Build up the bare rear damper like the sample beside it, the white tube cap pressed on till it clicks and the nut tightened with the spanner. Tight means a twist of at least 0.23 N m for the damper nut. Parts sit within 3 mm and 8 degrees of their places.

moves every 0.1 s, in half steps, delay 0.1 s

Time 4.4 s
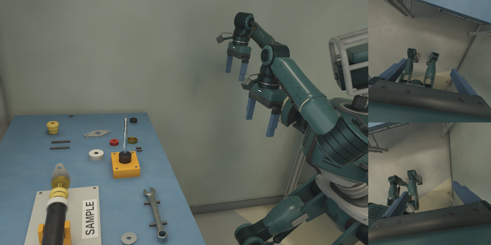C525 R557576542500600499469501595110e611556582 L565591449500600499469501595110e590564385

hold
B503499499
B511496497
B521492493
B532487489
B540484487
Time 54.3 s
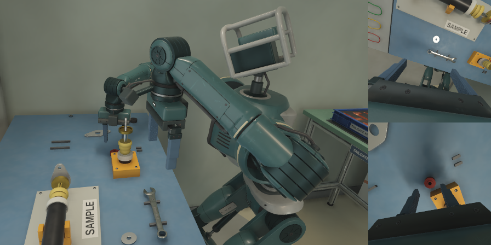C525 R445638491500600500600500505054e480579558 L494585387500600500460500592110e550563350

R500548498
R500542500
R502532500e498508498
R500524500
hold
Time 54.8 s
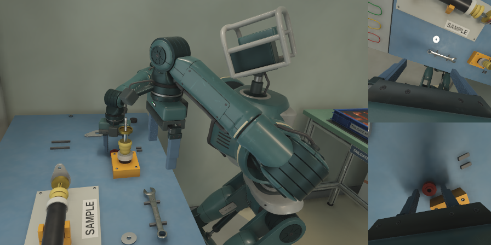C525 R446649490500600500600500505054e479583558 L494585387500600500460500592110e550563350

hold
R500500500
R500500500500500500460
R500500502500500500460
R500500502500500500460
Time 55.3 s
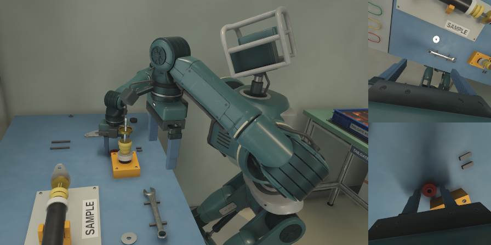C525 R446650490500600500600500505044e479583558 L494585387500600500460500592110e550563350

R500500500500500500461
hold
hold
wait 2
R500478500
R500454498
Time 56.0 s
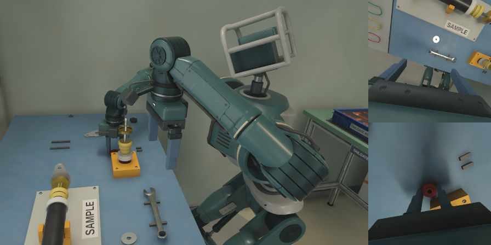C525 R446650490500600500600500505035e479583558 L494585387500600500460500592110e550563350

R501430494
R505418491
R505408487
R506404483
R509402477e507450473
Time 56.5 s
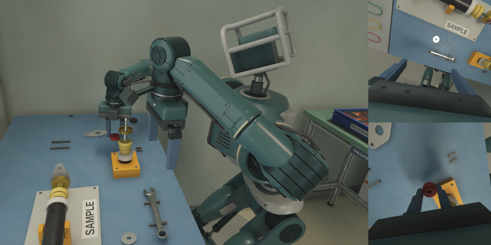C525 R446629488500600500600500505035e480576557 L494585387500600500460500592110e550563350

R513404470
R518408460
R519416454
R519428454502500500500
R517444458
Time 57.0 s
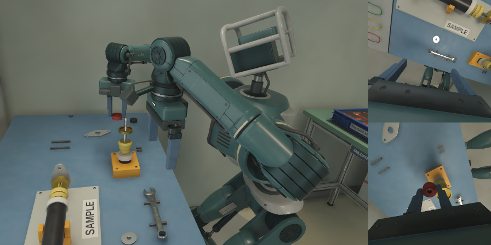C525 R450604478500600500600500505035e482563547 L494585387500600500460500592110e550562350

R512464468
R508478481
hold
hold
R500500500
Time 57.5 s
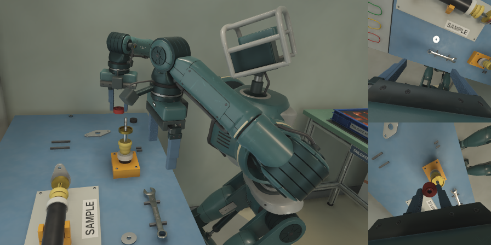C525 R453597472500600500600500505035e483559539 L494585387500600500460500592110e550562350

hold
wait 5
R517504494
R533508488498500500500
R531508488
R521506492
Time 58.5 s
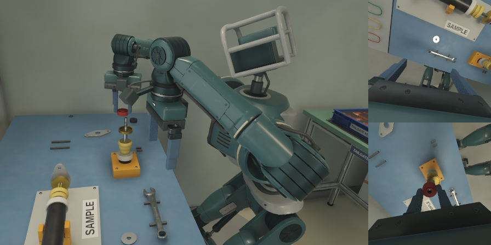C525 R457598470500600500600500505035e483559540 L494585387500600500460500592110e550563350

hold
R504500498
hold
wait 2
R500502500
R500506500
